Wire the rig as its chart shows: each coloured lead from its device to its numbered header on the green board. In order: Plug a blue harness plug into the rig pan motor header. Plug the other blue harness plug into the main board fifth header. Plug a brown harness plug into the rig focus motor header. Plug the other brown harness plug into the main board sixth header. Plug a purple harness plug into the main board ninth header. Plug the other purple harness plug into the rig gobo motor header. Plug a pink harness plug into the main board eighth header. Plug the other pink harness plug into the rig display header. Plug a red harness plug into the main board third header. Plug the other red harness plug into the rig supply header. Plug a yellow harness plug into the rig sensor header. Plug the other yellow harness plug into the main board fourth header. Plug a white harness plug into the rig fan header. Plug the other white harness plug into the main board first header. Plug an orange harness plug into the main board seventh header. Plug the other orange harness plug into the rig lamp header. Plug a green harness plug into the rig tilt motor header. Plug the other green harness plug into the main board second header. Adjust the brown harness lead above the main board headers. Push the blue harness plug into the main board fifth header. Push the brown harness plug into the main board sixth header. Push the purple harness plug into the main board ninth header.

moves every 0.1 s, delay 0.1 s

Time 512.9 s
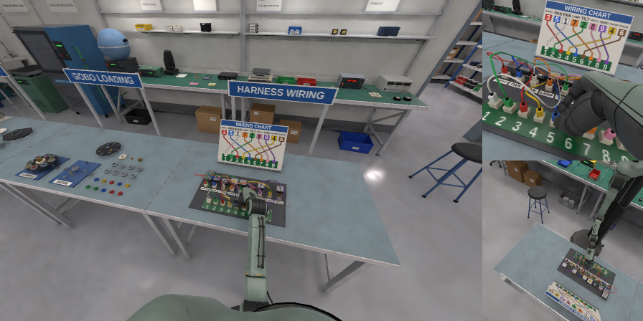C541 R500696383459590516529496596003t520540648i522573650m508552589r487548580e513663259 E546542

R498507501500500499500
R499504500
Ri500501501
hold
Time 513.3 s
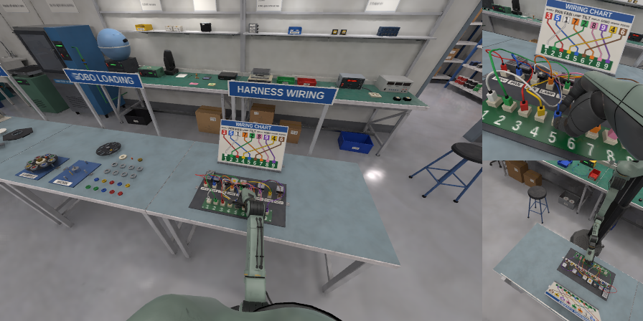C541 R500698383460590516529495596004t520540649i521573650m508552589r487548580e513663259 E546542

Rt500502500i500500501
Rt500505500i500496500
Ri501493500
Rt500499500i501493500
Rt500501500
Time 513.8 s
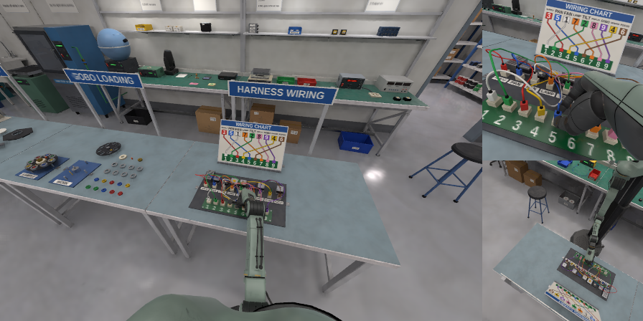C541 R500698383460590516529495596001t520542649i521570651m508552589r487548580e513663259 E546542

Rt500508498i501491497m500500499r500500499
Rt501515496i502486495m500500496r500500496
R500502499t501519494i503482493
Rm500500496r500500496
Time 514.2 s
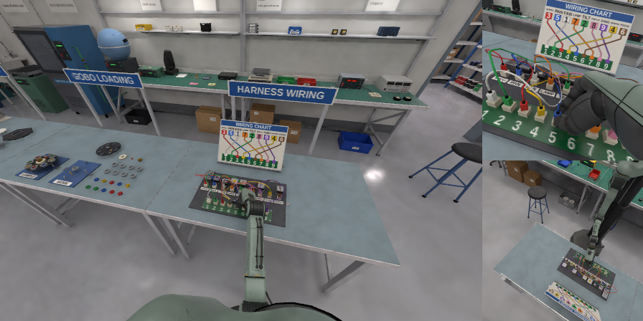C541 R500698383460590516529495596000t519542649i522568651m508553587r487548578e513663259 E546542

Rm500500496r500500497
Rr500500497
Rm500500496r500501497
hold
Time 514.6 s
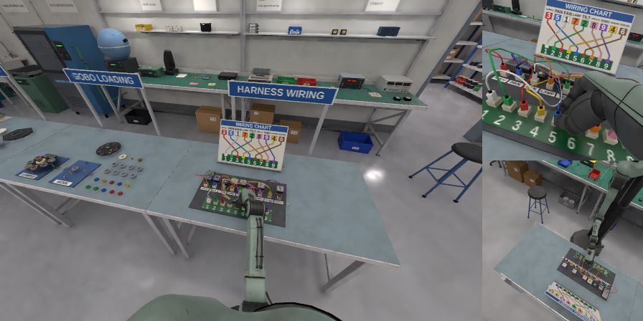C541 R500698383460590516529496596000t519542649i522567651m508553581r487549573e513663259 E546542

Rm500500497r500501497
Rm500500497r500501497
hold
Rm500501498r500501498
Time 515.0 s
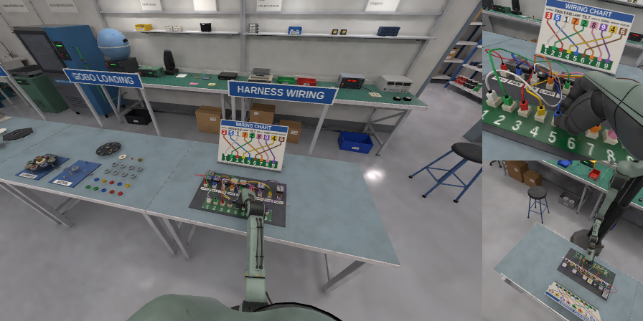C541 R500698383460590516529496596000t519542649i522567651m508553578r487550570e513663259 E546542

hold
hold
hold
R501503499500501505500t503525491i505476490r500501500
R503504499500502510500t503529489i505472487
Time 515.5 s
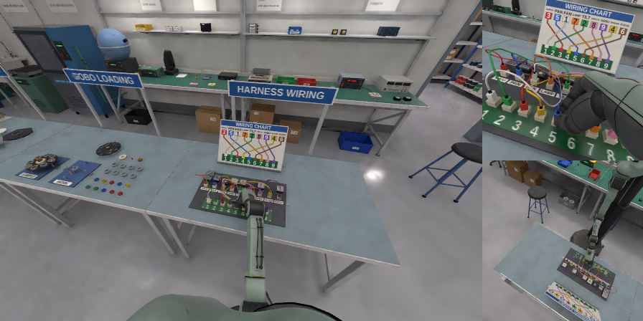C541 R500698383459590516529496596000t519542649i522567651m508554576r487551568e513663259 E546542

R503506499
R500507500
R499510500500500501500
R499513500
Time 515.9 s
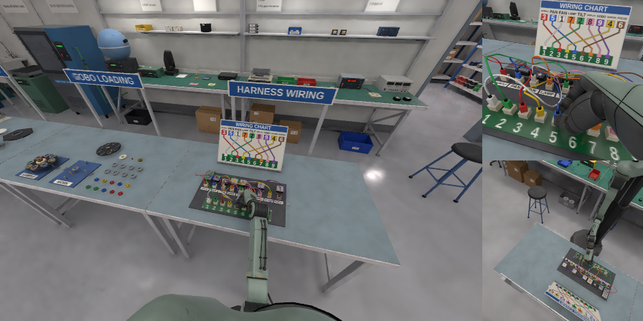C541 R500699384452586518531497595000t520543649i523567651m508554576r487552568e514664259 E546542

R499513500499500500500
hold
R498511499
R498508499
R498506499
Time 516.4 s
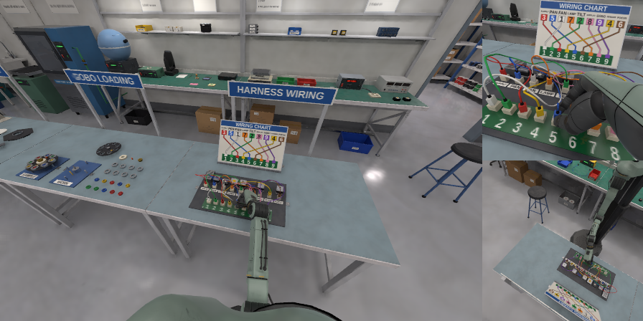C541 R500700384452586518531497595000t520543649i524567651m508554576r487552568e514664259 E546542

R499503499
hold
R499503500
hold
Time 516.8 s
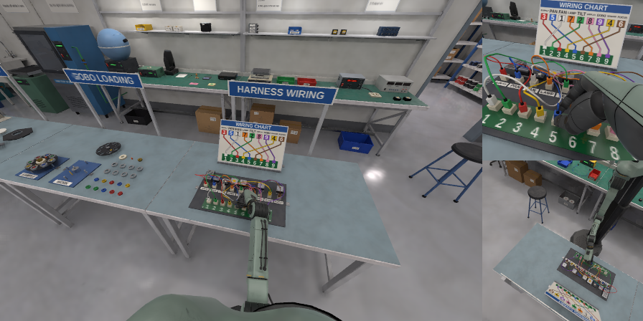C541 R500699384452586517531498595000t520543649i524567651m508554576r487552568e514664259 E546542

hold
Rt503526490i503475489m500499501
Rt501515495i501487494m500499506r500498505
Rt500501499i499501499m500501509r500497509
Rt500497500i499506500m500499508r500499508
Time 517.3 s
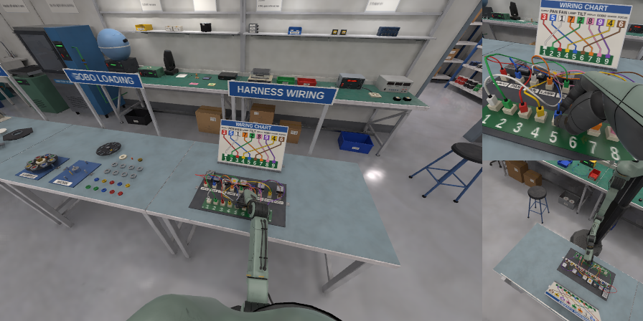C541 R500699384452586517531498595000t519543649i522568650m508553579r487550571e514664259 E546542

Rt501496500i499505500m500500506r500499507
Rt501497500i499505500m499500505
Rm499500506
Rm499500507
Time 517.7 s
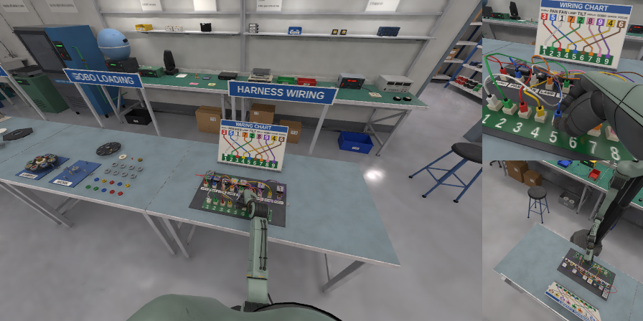C541 R500699384452586517531498595005t520539649i521573650m508553585r487549579e514664259 E546542

Rt500501500m500500507
Rm500500507
R503497499i500499500
R508485497
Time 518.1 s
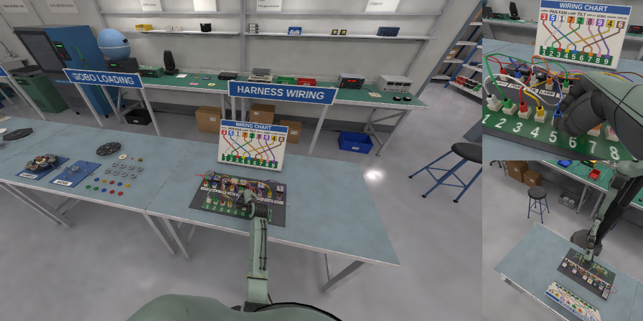C541 R500699383453586517531498595005t520539649i521575650m508552591r487549580e514664259 E546542

R513469496m500501503
R516454495i500499500m500501500
R514454494497506501500m500500497
R508466493492517501500m500500496
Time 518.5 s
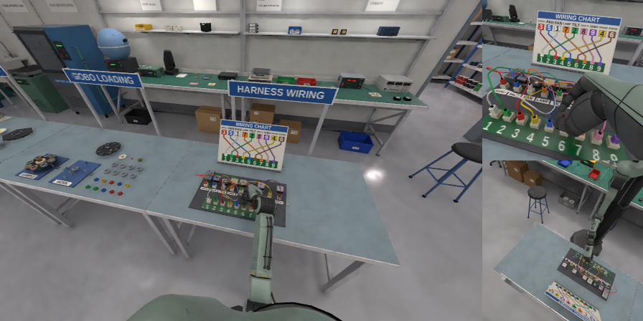C541 R506684381452586518532498595005t520540649i521573650m508553594r487549580e515663259 E546542

R502480493488524502500
R498491494489529502500m500500498
R497498494491532501500
R496500493494533500500
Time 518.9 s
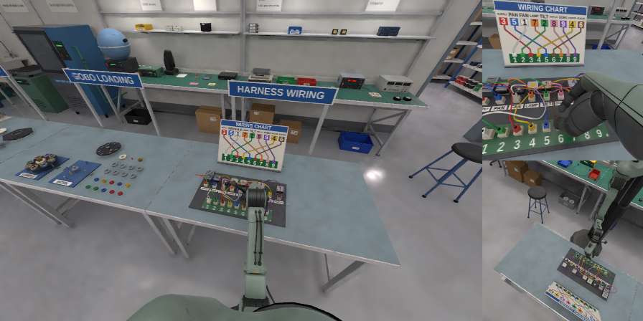C541 R507677378457588523565513575004t520540649i521573650m508553590r487549580e513663262 E546542

R496500492496534499500
R495501492499536498500
R494501493501537496500
R494502493504536493500
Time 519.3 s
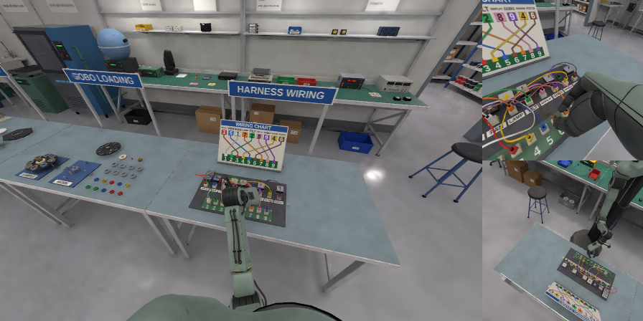C541 R506677376474589538594514531004t520540649i521573650m508553590r487549580e507662264 E546542

R494503493506535491500
R493509493508532489500
R493515495508528487500
R496520497505517491500
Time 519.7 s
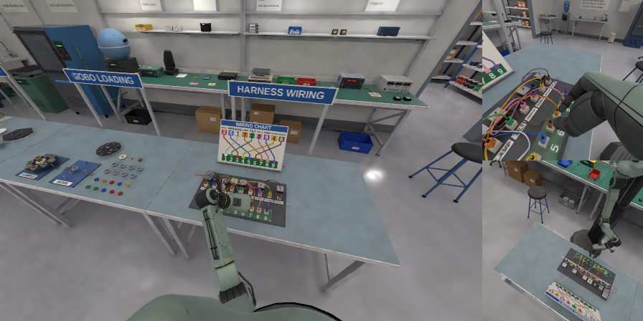C541 R505680373510585552598500482004t520540649i521573650m508553590r487549580e499660269 E546542

R498522499502506497500
R500515499
R501505499500500500500
hold
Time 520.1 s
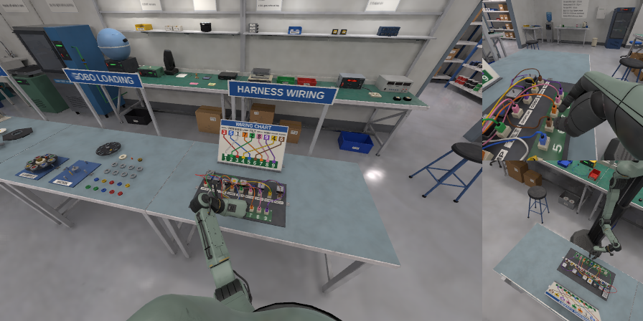C541 R504687373520582553596495471004t520540649i521573650m508553590r487549580e496659270 E546542

hold
R501504503499499501500t500498500i500502500
R502509505498499502500
R503511506498500502500
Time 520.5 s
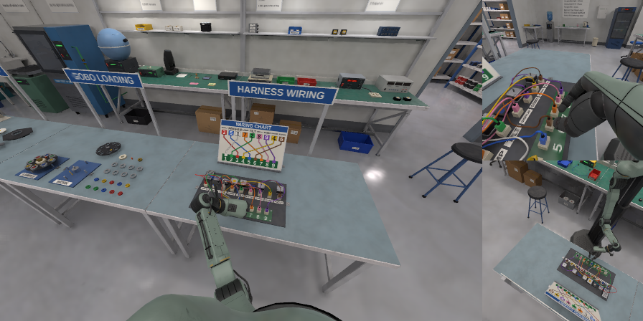C541 R505689374519583552596495472006t520539649i521573650m508553590r487549580e497659270 E546542

R503510506498500501500
R503510506498500501500
R502510506498499502500
R503510506498499502500
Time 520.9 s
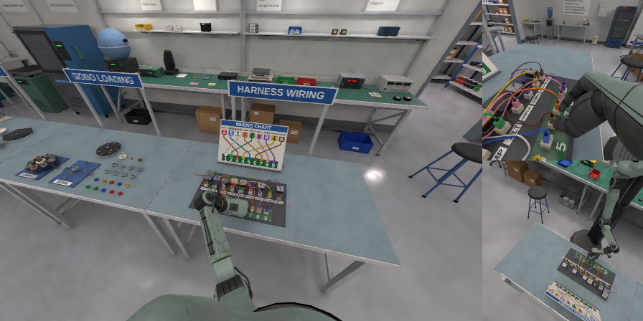C541 R506694376518585550596496472007t520538649i521574650m508553590r487549580e497658273 E546542

R503510506498500502500
R503510506498500502500
R502508505
R501505503499499501500
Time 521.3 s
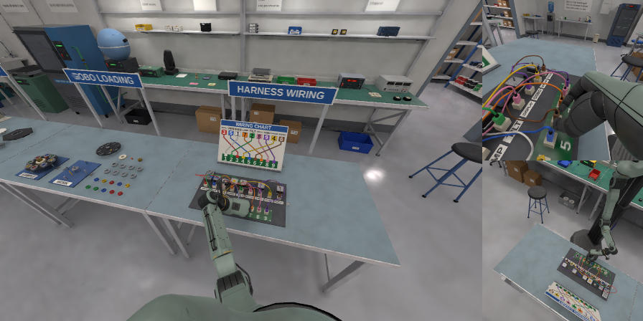C541 R507698379515587547596498473007t520538649i521574650m508553590r487549580e497657275 E546542

hold
R500500500500500500500
hold
Rt500501500i500499500
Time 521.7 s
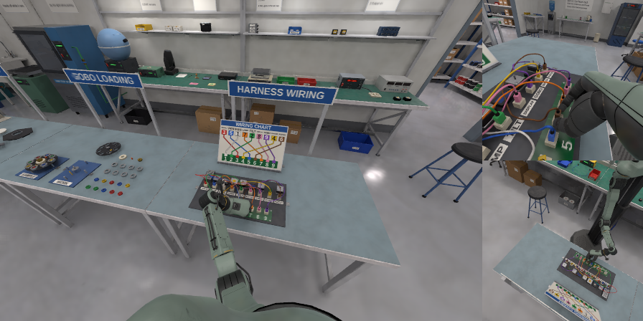C541 R507699379514587547596499473007t520538648i521574650m508553590r487549580e497657276 E546542

Rt500505500i500496500
hold
Rt500504500i499500500
Rt500503499i501496499
Rt501508497i502490497m500500497r500500497
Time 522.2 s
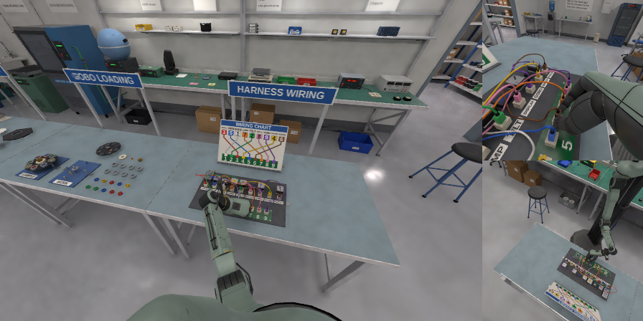C541 R507699379514587547596499473003t520541649i521573651m508553590r487549580e497657276 E546542

R501500500t501513496i503484495m500499496r500500496
Rt501514496
Ri502485495m500500496r500500497
Rt501515495m500500496r500500497
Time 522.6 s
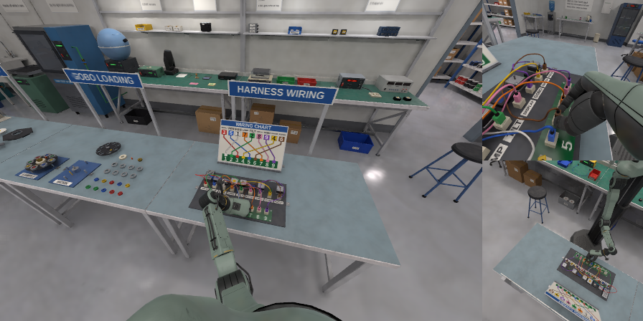C541 R507699379514587547596499473001t520542648i522571650m508552586r487549576e497657276 E546542

Rm500500496r500500497
Rm500500496r500501497
Rm500500496r500501497
hold
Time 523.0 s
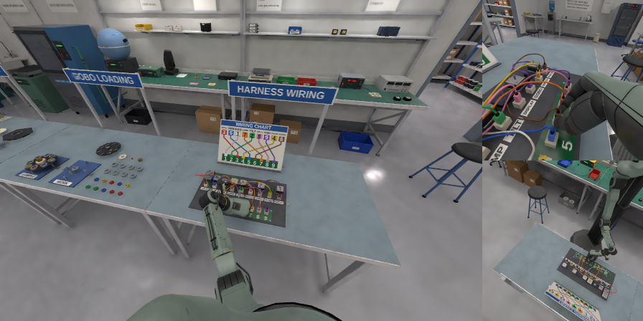C541 R507699379514587547596499473001t519542648i521571650m508552581r487549572e497657276 E546542

Rm500500497r500501497
hold
Rt502514495m500501498
Rm500501498r499501499
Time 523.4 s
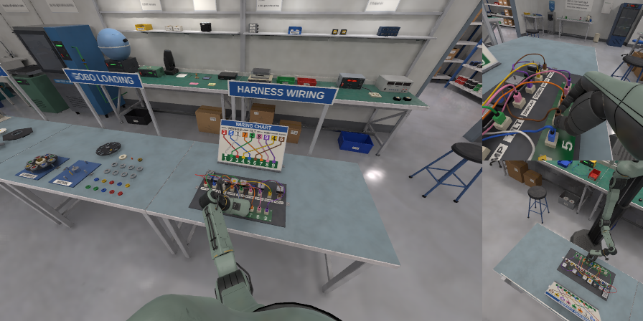C541 R507699379514587547596499473001t519542648i521571650m508553577r487550569e497657276 E546542

hold
hold
R499501499503502498500t503522492i504478491
R499502499505504497500t504527490i505473489
R500503499503503498500t504527489i505473488
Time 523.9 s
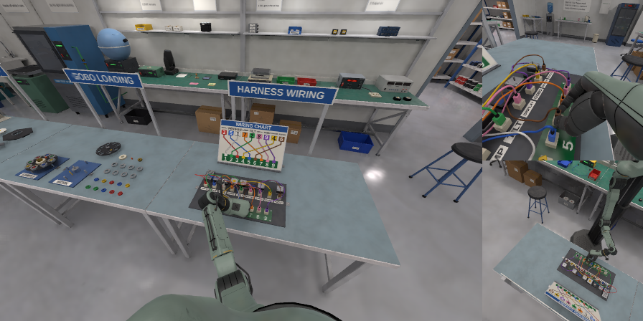C541 R507699379518585550595497470001t519542648i521571650m508554576r486551568e497657276 E546542

R500505500
R501508501
R501511501
R501511501
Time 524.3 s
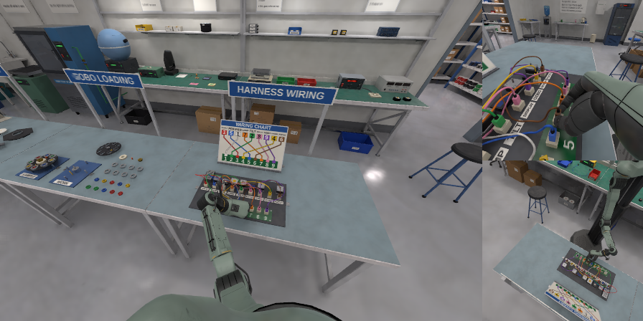C541 R507700380519584551595497469000t520543648i522571650m508554576r486551568e496657277 E546542

R501511501
R501509501
R501507501
R501504501
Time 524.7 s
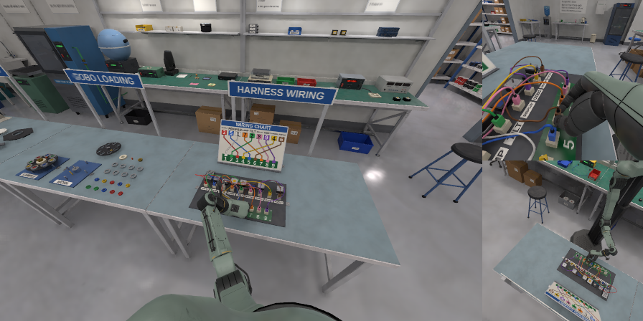C541 R507700380519584551595497469000t521543648i522571650m508554576r486551568e496657277 E546542

R501502501
R501501501
hold
R501502500
hold
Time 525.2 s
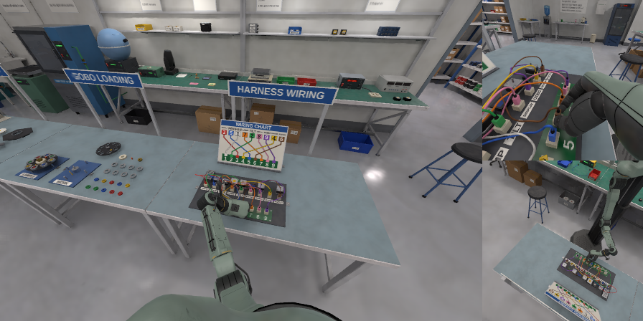C541 R507699379519584550595497469001t520543648i522571650m508554576r486551568e496657276 E546542

Rt502521493i503479492
Rt501507498i501493498
Rt500499500i501500500
hold
R500500499
R498490495i499499500
R496476489
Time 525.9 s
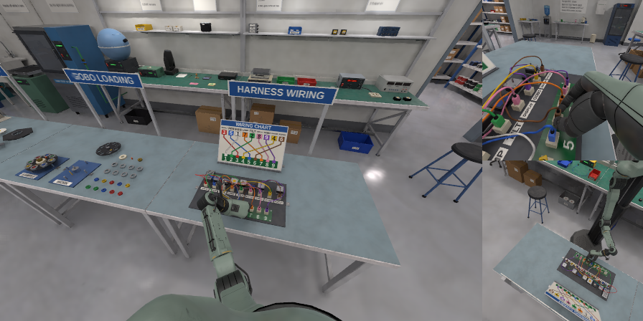C541 R507700379519585550595497469004t520540648i522572650m508554576r486551568e496657276 E546542

R494459485501499500500t500502499
R492450483502497498500t499500500m500499503r500499503
R485452483505489493500t500499501i500501500m500499505r501498507
R477459485507481487500t500498501m500499509r501497508
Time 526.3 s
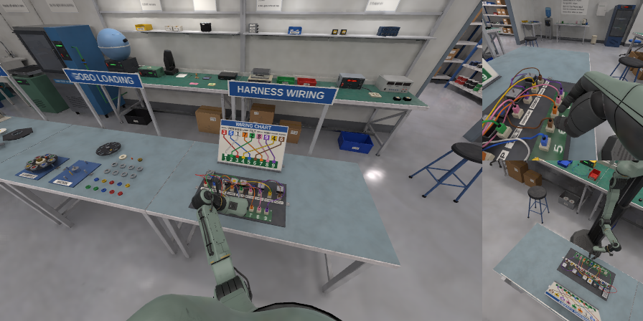C541 R505683373518584552596497472002t520542647i521572650m508553576r486551568e496658271 E546542

R472472487507476481500m500501506r500499507
R470484488506474477500m500500504r500500505
R469493490504475474500m500500503r500500503
R469497491502476473500m500500503
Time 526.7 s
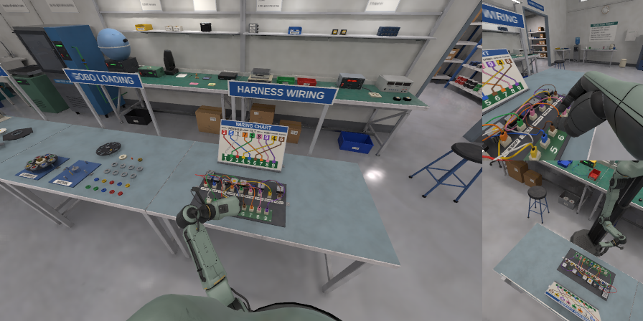C541 R493670368519574565596473503004t520540648i521573650m508553584r486549578e498663257 E546542

R469499491501476472500m500500503
R470499490502477472500m500500503
R471498490502479472500
R473497491502481474500
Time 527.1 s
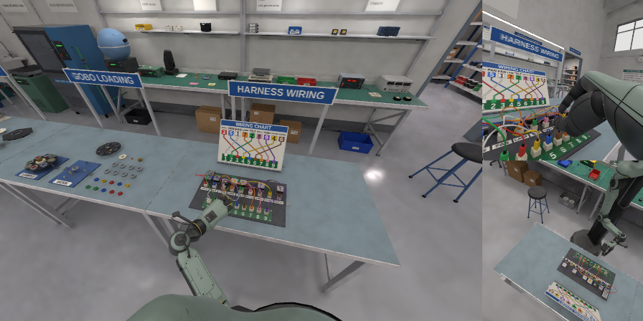C541 R480668364524564573570436532004t520540648i521573650m508552588r487548579e504665245 E546542

R478498494502485480500
R485499496502489486500
R492500498501494493500
R498500499501498498500
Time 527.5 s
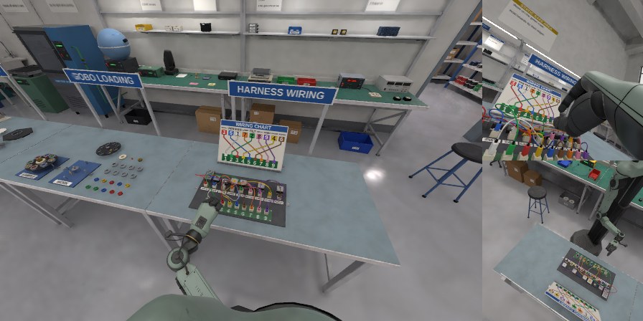C541 R471666361526554580538418543004t520540648i521573650m508552589r487548579e508666239 E546542

hold
hold
R513502502499504506500t500498500i500502500
R527504503497509512500
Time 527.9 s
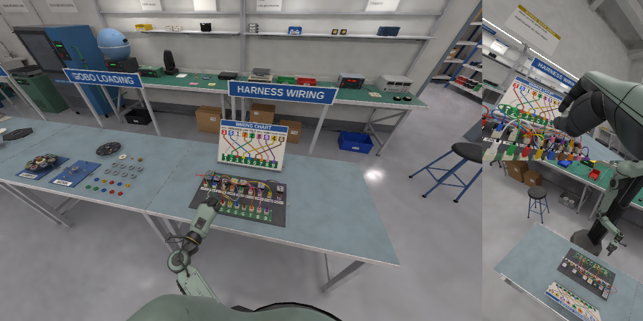C541 R470666361526553581536417543004t520540648i521573650m508552589r487548579e509666238 E546542

R540505505496515519500
R550507506495519523500
R555508506495522525500
R557508506496523525500
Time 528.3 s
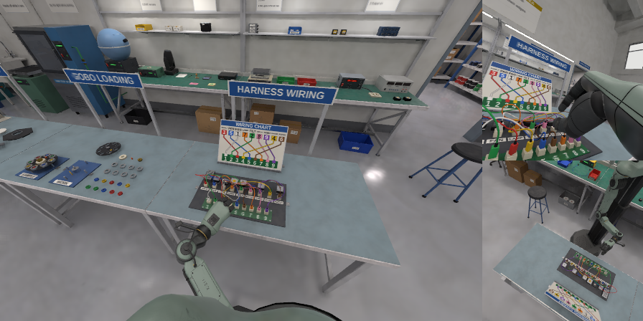C541 R487669363525564573565433537007t520538648i521575650m508552589r487548579e508666240 E546542

R557507506497524525500
R557506506497525525500
R558507506496526524500
R557509506496526523500
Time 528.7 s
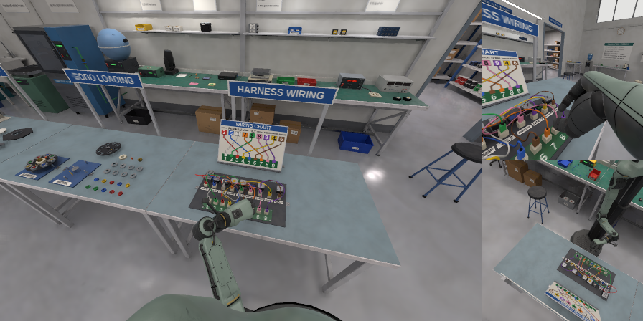C541 R512673365521576561594466511007t520538648i521575650m508552589r487548579e506665247 E546542

R552516506497524521500
R544522505497520517500
R526524502497512509500
R509521500
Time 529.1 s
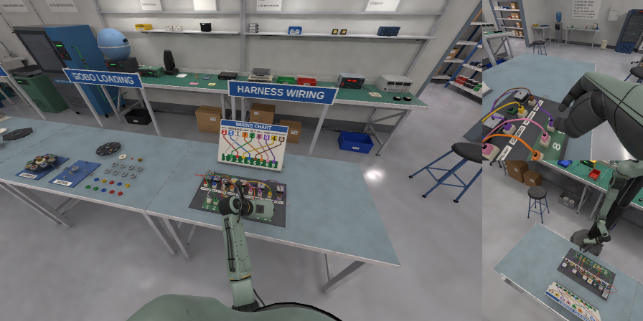C541 R534681366514585551597497478007t520538648i521575650m508552589r487548579e508663260 E546542

R500513499500501500500
hold
R500500500
hold
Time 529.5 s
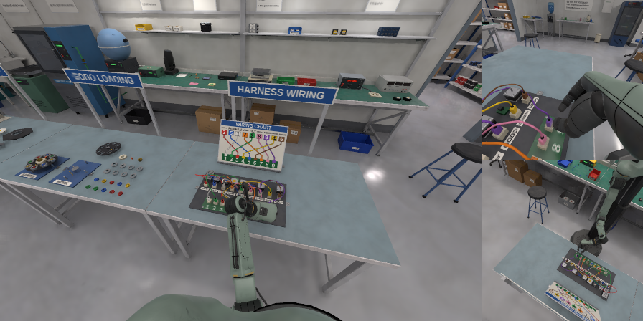C541 R537687366514585550597500474007t520538648i521575650m508552589r487548579e509663260 E546542

hold
hold
R500505502
R501510505
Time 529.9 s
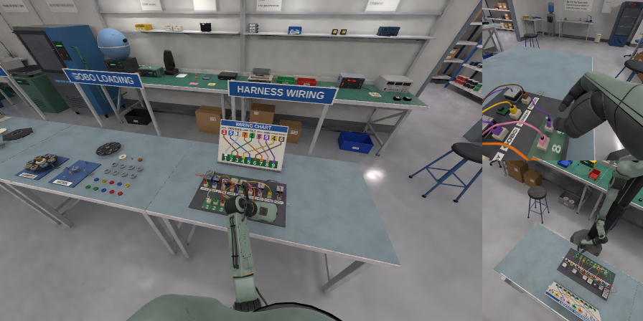C541 R537687366514586550597500474007t520538648i521575650m508552589r487548579e508663260 E546542

R502511506499500500500
R502511505
R502511505
R502511505
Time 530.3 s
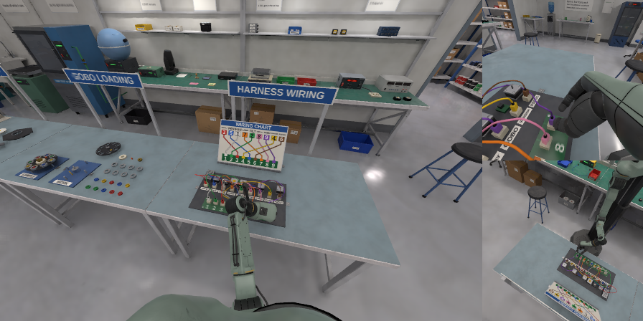C541 R537691369514586549597499474007t520538648i521575650m508552589r487548579e508663261 E546542

R502511505
R501511505
R501510505
R501509504
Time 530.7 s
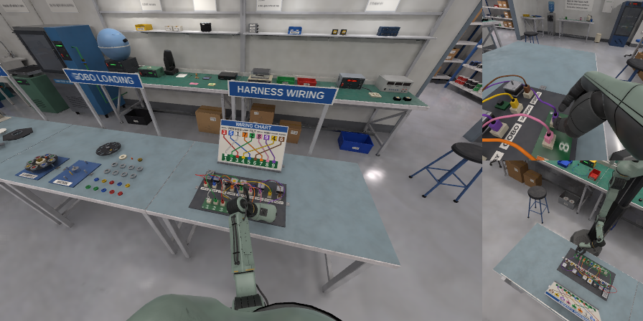C541 R538697371514586549597499474007t520538648i521575650m508552589r487548579e508662263 E546542

R501506502
hold
hold
hold
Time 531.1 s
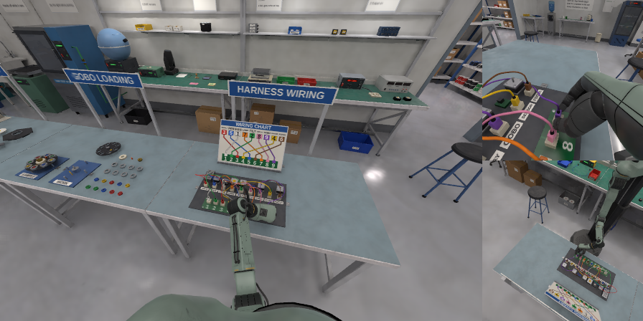C541 R538699372514586549597499474007t520538648i521575650m508552589r487548579e509662263 E546542

hold
Rt500501500i500498500
Rt500505500i500495500
hold
Rt500499500i501495500
Rt500504498i501494498
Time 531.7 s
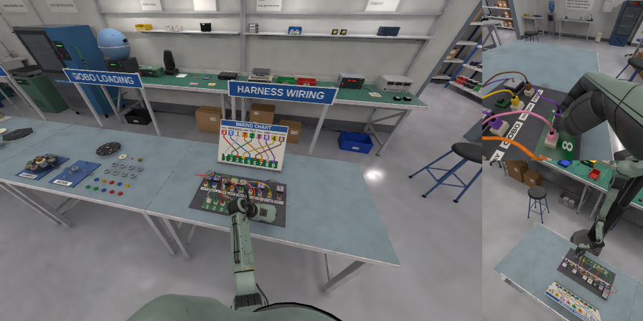C541 R538699372514586549597499474003t520540649i521572651m508552589r487548579e509662263 E546542

Rt501511497i502489496m500500497r500500497
Rt502517495i502486495m500500496r500500496
hold
Rm500500496r500500497
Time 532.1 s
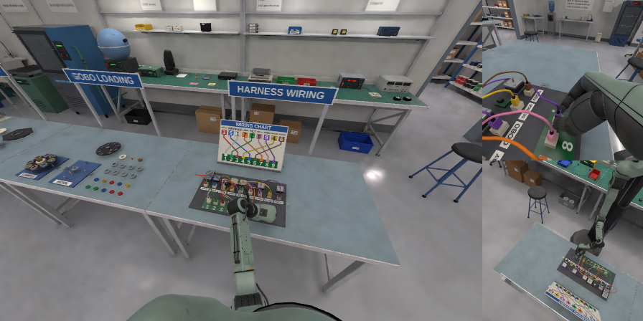C541 R538699372514586549597499474002t520540648i522570650m508553586r487548576e509662263 E546542

Ri502486495m500500496r500500497
Rm500500496r500500497
Rm500500496r500501497
hold
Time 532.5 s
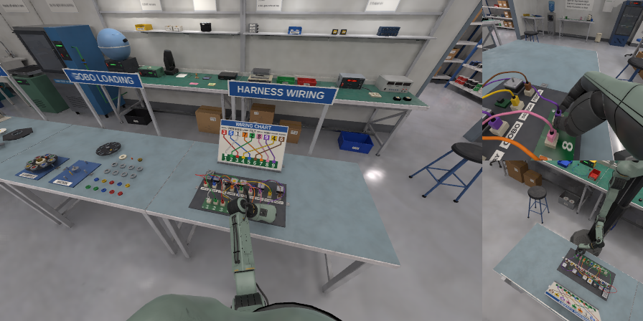C541 R538699372514586549597499474002t520541648i521570650m508553581r487549572e509662263 E546542

Rm500500496r500501497
hold
Rm500501497r500501497
hold
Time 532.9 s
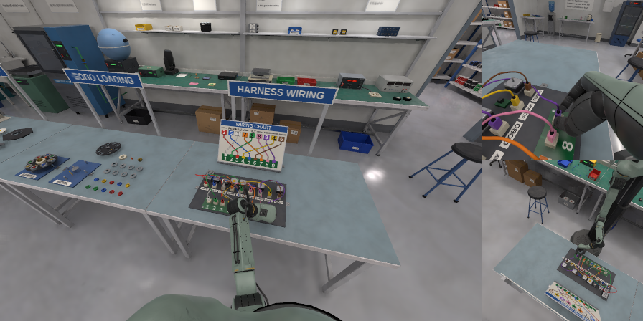C541 R538699372514586549597499474002t520541648i521570650m508553577r487550569e509662263 E546542

hold
R500500500501502500500t503522492i504479491r500501500
R500501500502504499500t503528490i505474489
R500503500502503499500t503528489i505473488
R500505500
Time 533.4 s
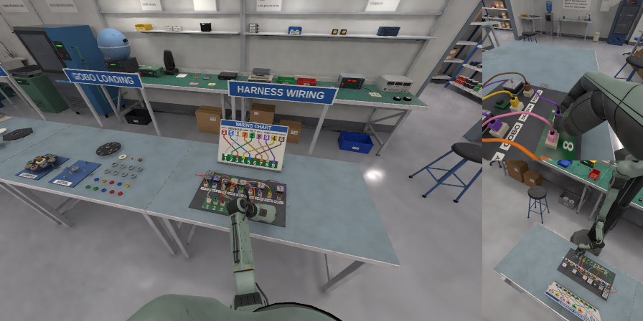C541 R538699372516585550596499471002t519541648i521570650m508554576r487551568e508662264 E546542

R501508500t504528489
R501511501
R501512501
hold
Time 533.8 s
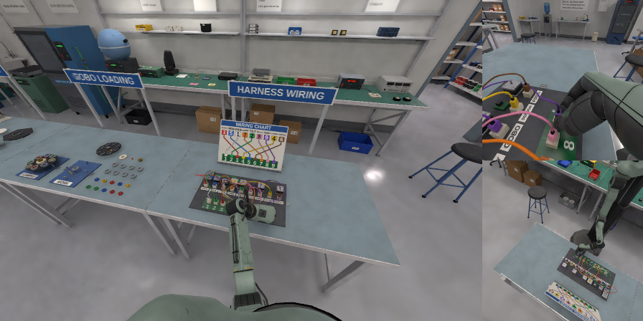C541 R539700373517584551595499470001t520542648i522570650m508554576r487551568e508662265 E546542

R501509501
R501507501
R501504501
R501502501
